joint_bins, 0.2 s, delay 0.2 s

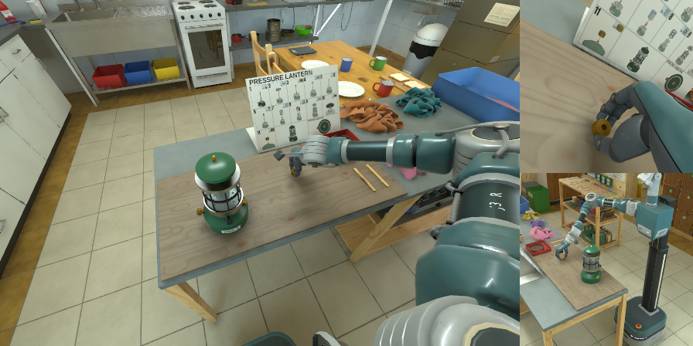R joints 89 64 -116 98 -136 45 -105, 577 -334 49, 1 0 -100, 97 -26 1, 17, tips 15 30 124, 24 62 126, 6 61 125, -10 40 61, -21 40 55. Torso joints 702. Base. Head -20 48. Camera 128 -32 622, 63 -23 -74, -34 -94 0

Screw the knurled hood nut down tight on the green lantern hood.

143 130 135 144 145 143 109 5 128 128 128 128 128 128 128 128 128 128 129 128 128 129 127 128 128 128 128 128 128
